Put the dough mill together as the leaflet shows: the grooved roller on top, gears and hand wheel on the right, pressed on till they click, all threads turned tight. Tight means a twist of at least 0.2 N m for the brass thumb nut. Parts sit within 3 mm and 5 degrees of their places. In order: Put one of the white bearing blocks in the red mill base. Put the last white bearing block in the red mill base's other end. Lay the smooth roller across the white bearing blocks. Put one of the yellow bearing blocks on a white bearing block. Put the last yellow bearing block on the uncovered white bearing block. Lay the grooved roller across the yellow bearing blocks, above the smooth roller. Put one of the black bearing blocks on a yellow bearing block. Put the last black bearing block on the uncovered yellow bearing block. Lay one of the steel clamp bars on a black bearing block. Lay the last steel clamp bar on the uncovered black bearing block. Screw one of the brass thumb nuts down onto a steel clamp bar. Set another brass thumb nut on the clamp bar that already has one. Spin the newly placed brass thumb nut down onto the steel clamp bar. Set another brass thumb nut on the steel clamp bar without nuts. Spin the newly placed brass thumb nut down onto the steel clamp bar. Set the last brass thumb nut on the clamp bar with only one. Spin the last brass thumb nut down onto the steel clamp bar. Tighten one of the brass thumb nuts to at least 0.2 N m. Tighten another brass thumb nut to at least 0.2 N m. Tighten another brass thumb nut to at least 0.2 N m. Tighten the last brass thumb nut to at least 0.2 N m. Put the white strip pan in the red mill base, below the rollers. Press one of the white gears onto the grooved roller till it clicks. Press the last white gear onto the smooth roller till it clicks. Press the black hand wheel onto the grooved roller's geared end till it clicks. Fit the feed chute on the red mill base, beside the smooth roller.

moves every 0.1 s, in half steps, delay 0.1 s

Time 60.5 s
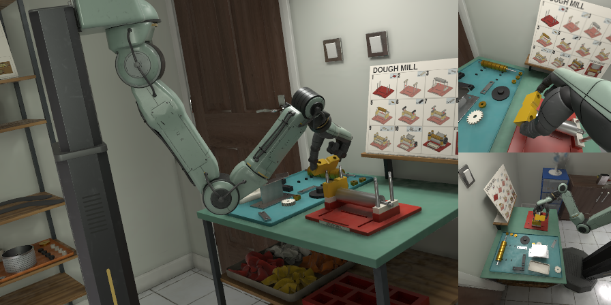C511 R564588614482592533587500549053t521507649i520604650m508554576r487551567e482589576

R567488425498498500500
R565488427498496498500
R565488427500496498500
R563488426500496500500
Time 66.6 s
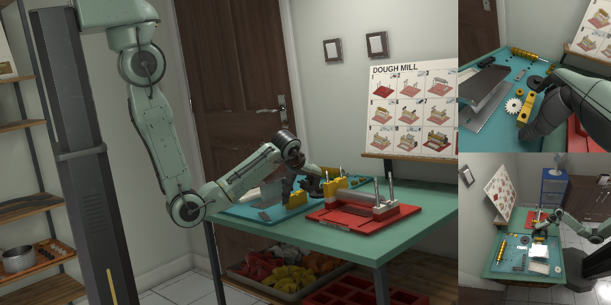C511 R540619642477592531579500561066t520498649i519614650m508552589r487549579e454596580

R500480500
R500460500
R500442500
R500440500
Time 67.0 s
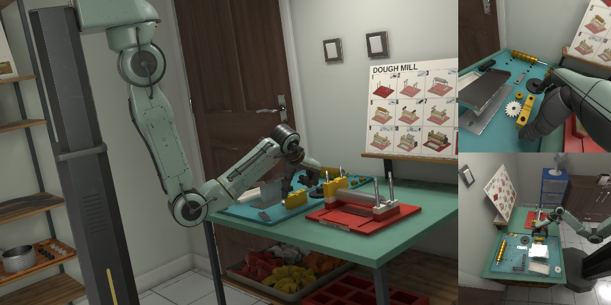C511 R540613642477592531580500561066t520498649i519614650m508552589r487549579e456596580

R500470500
R500506500
R500516500
hold
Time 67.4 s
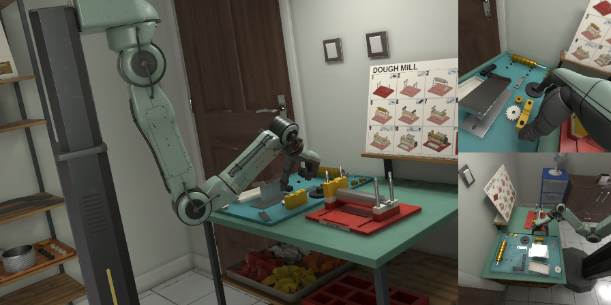C511 R540609642477592531579500561066t520498649i519614650m508552589r487549579e458596581

hold
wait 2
R493484507498500500500
R489474513
R491498511498498498500
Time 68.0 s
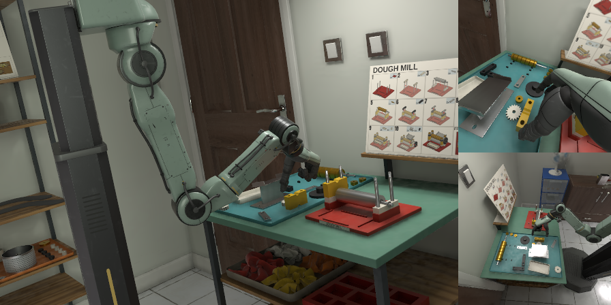C511 R539607643477592530579500561066t520498649i519614650m508552589r487549579e459596581

R493526507
R496524504
R498508502
hold
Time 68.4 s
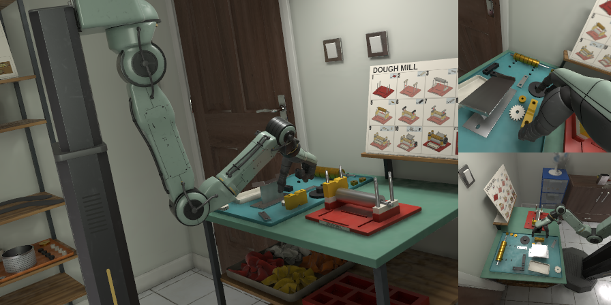C511 R538610645477593530579500561066t520498649i519614650m508552589r487549579e457596581

R500500500
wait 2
R502520500
R502542500500500502500
R500548500
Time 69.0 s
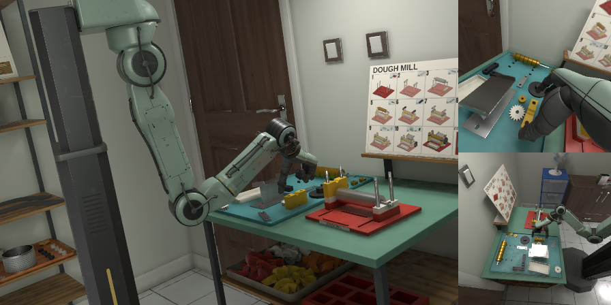C511 R538613645477593529579500561066t520498649i519614650m508552589r487549579e456596580

R498540498
R498524498
hold
hold
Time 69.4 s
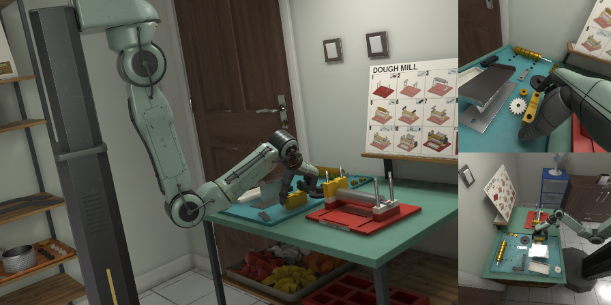C511 R538620645476593530579501561066t520498649i519614650m508552589r487549579e453597580

Rt500501500i500498500
Rt500505500i500495500
Rt500508500i500492500
Rt500510500i500495500
Rt500504500i500495500
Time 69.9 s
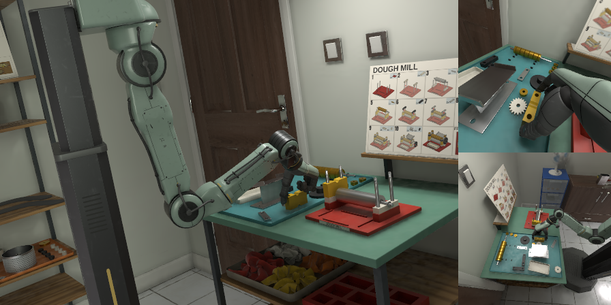C511 R538620645476593529579501561057t520504649i519608650m508552589r487549579e453597580

Rt500504500i500499500
Rt500506500i501493500m500500499
Rt500514500i501485500m500500497r500500497
Rt501520499i502478499m500500496
Rm500500496r500500496
Rt501522499i501477499m500500496r500500497
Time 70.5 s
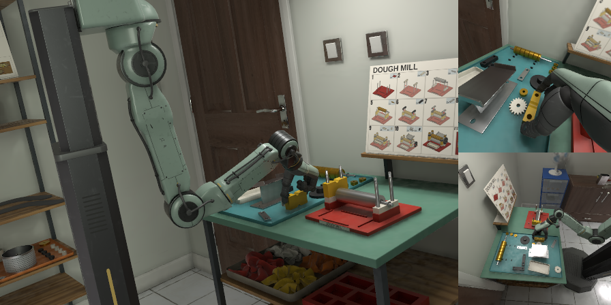C511 R538620645476593529579501561052t520508649i520605650m508552585r487549576e453597580

Rm500500496r500500497
Rm500500496r500500497
R500496500i502478499m500500496r500501497
R500476500
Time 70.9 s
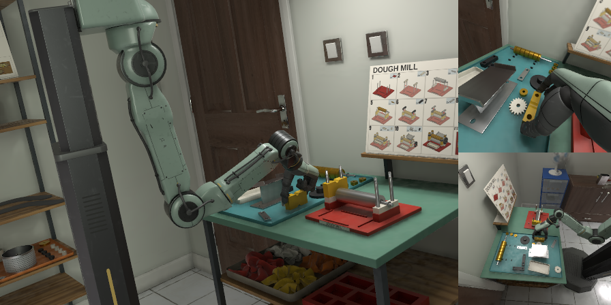C511 R538620645476593529579501561052t520508649i519605650m508552581r487549573e453597580

R502452500m500501497r500501497
R504424500
R504406496m500501498r500501497
R514400483
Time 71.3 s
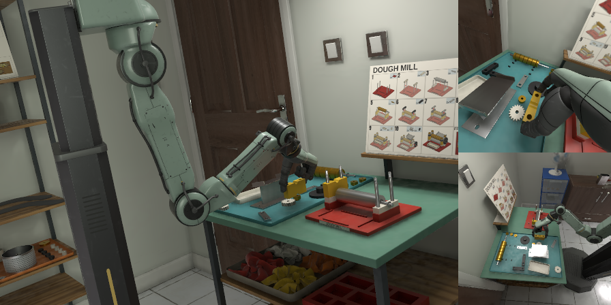C511 R539605644477593530579500561052t520508649i519605650m508553577r487550569e460596582

R525404471500502502500
R541418454
R553436438
R563460426500502500500
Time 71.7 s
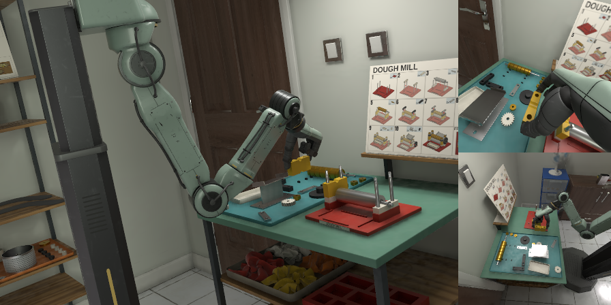C511 R547587635477593530580500560052t520508649i519605650m508553576r487551568e475592583

R567478421
R570490417498502500500
R570494417498502500500
R569496419500504500500
